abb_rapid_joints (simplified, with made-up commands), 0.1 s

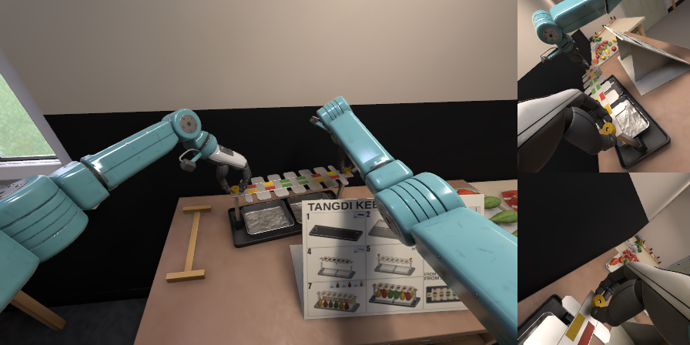R joints 79 10 -29 39 -6 -102 80, 663 -346 180, 0 0 -100, 18 -98 0, 20, tips 14 29 124, 24 64 126, 7 64 125. L joints 88 11 -74 51 98 -67 -42, 607 13 180, 0 -1 -100, -23 97 0, 20, tips 15 -28 124, 25 -63 126, 6 -64 125. Torso joints 313. Base. Head -6 36. Camera 154 -9 563, 80 -8 -59, -10 -99 0
T_ROB_R: MoveAbsJ [79.0,10.1,-29.4,39.0,-5.7,-102.4,80.1], v10, fine, tool0;
T_ROB_R: g_MoveTo 20.4;
T_ROB_R: Set_thumb [14.2,28.9,124.4];
T_ROB_R: Set_index [24.4,64.3,125.5];
T_ROB_R: Set_middle [6.6,64.3,125.4];
T_ROB_L: MoveAbsJ [88.3,10.9,-73.9,51.3,98.4,-66.9,-42.0], v10, fine, tool0;
T_ROB_L: g_MoveTo 20.3;
T_ROB_L: Set_thumb [15.2,-28.5,124.2];
T_ROB_L: Set_index [24.6,-63.4,125.6];
T_ROB_L: Set_middle [6.2,-64.1,125.2];
Set_torso [312.8];
Set_base [0.0,0.0,0.0];
Set_head [-5.8,36.4];

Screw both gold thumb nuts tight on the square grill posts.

T_ROB_R: MoveAbsJ [72.9,15.3,-29.1,54.0,-1.6,-101.4,68.7], v600, fine, tool0;
T_ROB_R: g_MoveTo 26.8;
T_ROB_R: Set_thumb [15.2,24.9,124.4];
T_ROB_R: Set_index [24.4,68.3,125.5];
T_ROB_R: Set_middle [6.8,66.7,125.4];
T_ROB_L: MoveAbsJ [89.6,15.4,-79.2,62.6,91.3,-59.4,-19.8], v500, fine, tool0;
T_ROB_L: g_MoveTo 27.0;
T_ROB_L: Set_thumb [15.2,-24.5,124.2];
T_ROB_L: Set_index [24.6,-67.4,125.6];
T_ROB_L: Set_middle [6.2,-68.1,125.2];
Set_base [-0.1,0.0,0.0];
